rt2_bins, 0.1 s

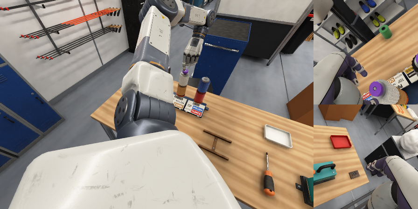R 610 -135 455, 0 0 -100, 100 0 0, 96, tips 15 -12 123, 21 106 124, 4 106 125, -13 107 122, -28 104 102. L 343 639 267, 0 0 -100, 64 77 0, 31, tips 15 -15 124, 15 -78 125, 6 -43 74, -10 -41 66, -21 -39 60. Base. Head 79 49. Camera 65 76 647, 13 64 -76, 98 -20 0

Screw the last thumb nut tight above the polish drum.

0 128 128 128 128 128 128 0 128 128 128 128 128 128 128 128 128 128 128 128 128 128 128 128 128 130 128 128 130 172 128 128 128 128 128 128 128 128 128 128 128 128 128 128 128 128 128 128 128 128
